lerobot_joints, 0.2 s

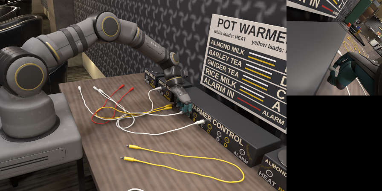R joints -22 65 -15 61 -26 65 121, 594 18 844, 8 -1 -100, -3 -100 0, 1, tips 15 29 90, 16 47 92, 5 38 53. Torso joints 572. Base. Camera 93 -596 1301, 41 80 -45, 90 -44 5
{"j1.pos": -22.0, "j2.pos": 64.9, "j3.pos": -15.2, "j4.pos": 60.5, "j5.pos": -25.6, "j6.pos": 65.0, "j7.pos": 120.9, "grip.pos": 1, "thumb_x.pos": 14.7, "thumb_y.pos": 28.9, "thumb_z.pos": 89.7, "index_x.pos": 15.8, "index_y.pos": 47.1, "index_z.pos": 91.8, "middle_x.pos": 5.5, "middle_y.pos": 38.0, "middle_z.pos": 53.2, "t1.pos": 571.8, "forward.pos": 0.0, "left.pos": 0.0, "turn_left.pos": 0.0}

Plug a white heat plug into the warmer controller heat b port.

{"j1.pos": -21.5, "j2.pos": 65.9, "j3.pos": -15.1, "j4.pos": 58.5, "j5.pos": -25.5, "j6.pos": 65.6, "j7.pos": 120.3, "grip.pos": 1, "thumb_x.pos": 16.7, "thumb_y.pos": 43.9, "thumb_z.pos": 81.3, "index_x.pos": 18.5, "index_y.pos": 32.1, "index_z.pos": 82.1, "middle_x.pos": 5.5, "middle_y.pos": 37.7, "middle_z.pos": 53.4, "t1.pos": 571.8, "forward.pos": -0.1, "left.pos": 0.1, "turn_left.pos": 0.0}
